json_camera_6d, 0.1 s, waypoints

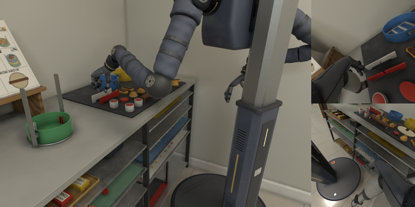R 456 -25 1213, 15 99 3, -97 14 19, 96, tips 15 -12 123, 21 106 124, 4 106 125, -13 107 122, -28 104 102. L -264 -70 1100, -7 91 40, 93 20 -31, 19, tips 15 -30 124, 24 -65 125, 6 -64 125, -10 -40 67, -21 -39 60. Base. Camera 1253, 0 -92 -39
{"right": {"position": [0.456, -0.025, 1.213], "rotation": [-0.189, 0.055, -0.981, -0.971, 0.141, 0.195], "gripper": 0.096, "thumb": [0.015, -0.012, 0.123], "index": [0.021, 0.106, 0.124], "middle": [0.004, 0.106, 0.125], "ring": [-0.013, 0.107, 0.122], "little": [-0.028, 0.104, 0.102]}, "left": {"position": [-0.264, -0.070, 1.100], "rotation": [0.367, -0.354, 0.860, 0.928, 0.205, -0.312], "gripper": 0.019, "thumb": [0.015, -0.030, 0.124], "index": [0.024, -0.065, 0.125], "middle": [0.006, -0.064, 0.125], "ring": [-0.010, -0.040, 0.067], "little": [-0.021, -0.039, 0.060]}, "base": [0.000, 0.000, 0.000]}

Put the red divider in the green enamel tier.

{"right": {"position": [0.456, -0.025, 1.213], "rotation": [-0.190, 0.047, -0.981, -0.970, 0.145, 0.194], "gripper": 0.096, "thumb": [0.015, -0.012, 0.123], "index": [0.021, 0.106, 0.124], "middle": [0.004, 0.106, 0.125], "ring": [-0.013, 0.107, 0.122], "little": [-0.028, 0.104, 0.102]}, "left": {"position": [-0.260, -0.080, 1.120], "rotation": [0.426, -0.346, 0.836, 0.904, 0.197, -0.380], "gripper": 0.016, "thumb": [0.015, -0.033, 0.124], "index": [0.024, -0.063, 0.125], "middle": [0.006, -0.061, 0.125], "ring": [-0.010, -0.040, 0.066], "little": [-0.021, -0.039, 0.060]}, "base": [0.000, 0.000, 0.001]}
